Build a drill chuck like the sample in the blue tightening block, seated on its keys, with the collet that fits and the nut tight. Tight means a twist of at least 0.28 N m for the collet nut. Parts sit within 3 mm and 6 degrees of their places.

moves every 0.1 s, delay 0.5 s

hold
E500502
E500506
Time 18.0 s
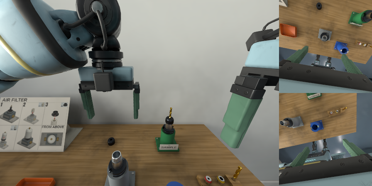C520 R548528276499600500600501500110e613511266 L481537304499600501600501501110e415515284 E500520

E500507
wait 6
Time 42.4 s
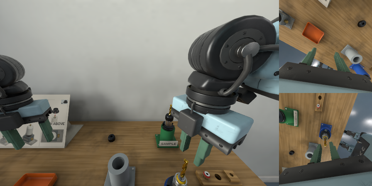C521 R533550289500600500543500410026e606509271 L422565306500600499587501549060e368532256 E500522

R548503511 L525531538501467500500
R548503511 L525530539501467500500
R548503511e520516479 L525531539500467500500e535508527
R548504511e517513479 L525531538501467500500
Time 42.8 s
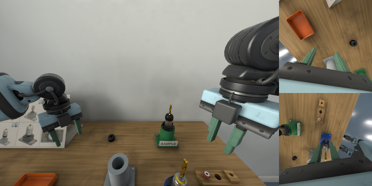C521 R554551294500600500543500410026e621517263 L433579323500600500553501585060e378533270 E500522

R548503511 L525531538501467500500
R547503510 L524530538501468500500
R539503509 L520526533501473500500
R529502507 L516519525501479500500
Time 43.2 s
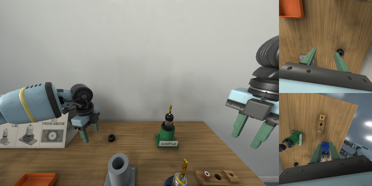C522 R575552298499600500543500410026e631525254 L444592340500600499506501600060e393537283 E500522

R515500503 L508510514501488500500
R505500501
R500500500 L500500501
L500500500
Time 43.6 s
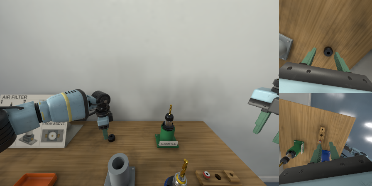C522 R595554303499600499543500410026e636531247 L453605355500600499461501592060e410543292 E500522

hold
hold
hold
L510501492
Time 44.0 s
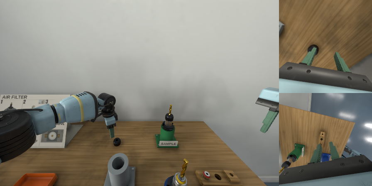C521 R599554304500600500543500410026e637532247 L456607359500600500452500587060e415546294 E500522

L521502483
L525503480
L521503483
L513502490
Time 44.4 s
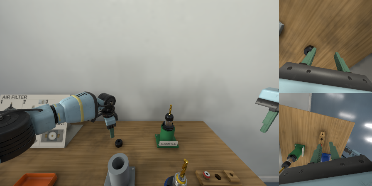C521 R599554304500600500543500410026e637532247 L456607359500600500452500588060e415546294 E500522

hold
hold
hold
hold
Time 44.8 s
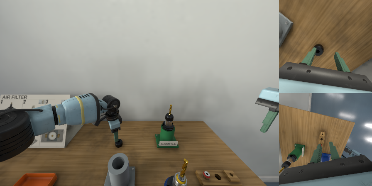C521 R599554304500600500543500410026e637532247 L465608352499600500452499588060e415545294 E500522

L505500496
L509500493
L507500495
hold
L500500500
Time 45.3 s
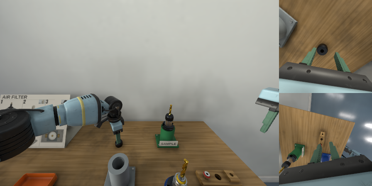C521 R599554304500600500543500410026e637532247 L466609351499600500452500588060e415545294 E500522

hold
hold
L500508500
L500515500
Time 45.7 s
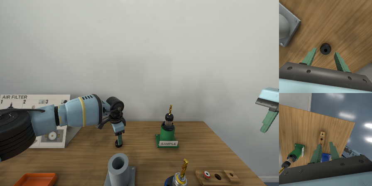C521 R599554304500600500543500410026e637532247 L469609349499600500452500588060e416544294 E500522

L499518500
L499515500
L500511499
L500505500
L500502500
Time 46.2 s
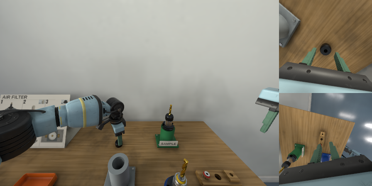C521 R599554304500600500543500410026e637532247 L469612349499600500452500588060e416546294 E500522

hold
L500500500
L500499500500500500460
L500499500500500500460
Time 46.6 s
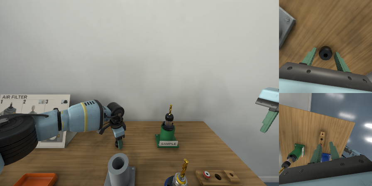C521 R599554304500600500543500410026e637532247 L468617349499600500452500588060e416549294 E500522

L500500500500500500460
L500500500500500500460
L500500500500500500490
L500500500500500500490
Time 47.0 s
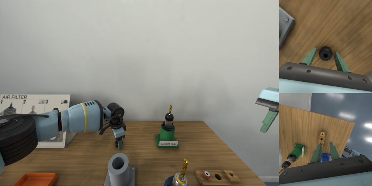C521 R599554304500600500543500410026e637532247 L468617349499600500452500588057e416549294 E500522

L500500500500500500490
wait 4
L503485498500493499500e499489499
L507470493500485499500e500479499
L516462484500477500500
L524463474500470500500
L529463471500468500500
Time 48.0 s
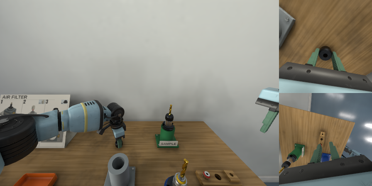C521 R599554304500600500543500410026e637532247 L468617349499600500452500588041e416549294 E500522

L529465469499467500500
L530466469499467500500
L530466469499467500500
L530466469499467500500
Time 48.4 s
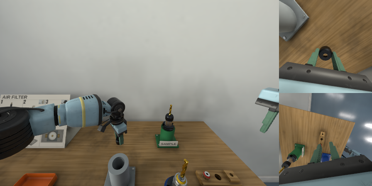C521 R599554304500600500543500410026e637532247 L473605344500600500430500572041e416539293 E500522

L530466469499467500500e519470492
L530465469500467500500
L530465469500467500500
L530466468499467500500
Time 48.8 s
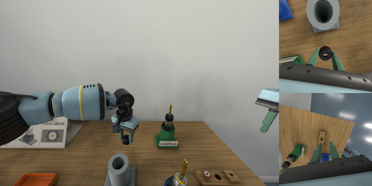C522 R599554304500600500543500410026e637532247 L486589330500600500405500530041e420528292 E500522

L529466469499467500500
L529466470500467500500
L530467469500467500500e525478485
L532470467499467500500e526483486
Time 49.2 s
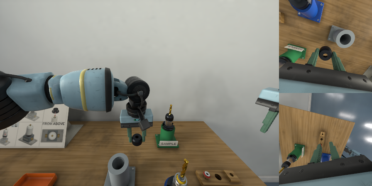C522 R599554304500600500543500410026e637532247 L500574317500600501402500480041e429515288 E500522

L532474467499468500500e527483484
L528484470500473500500
L523492476500479500500
L513498486500488499500
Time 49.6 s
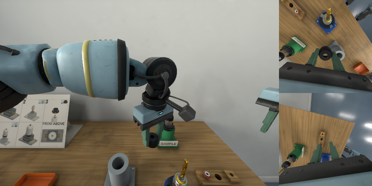C522 R599554304500600500543500410026e637532247 L513560303500600501424500436041e440504281 E500522

hold
hold
hold
hold
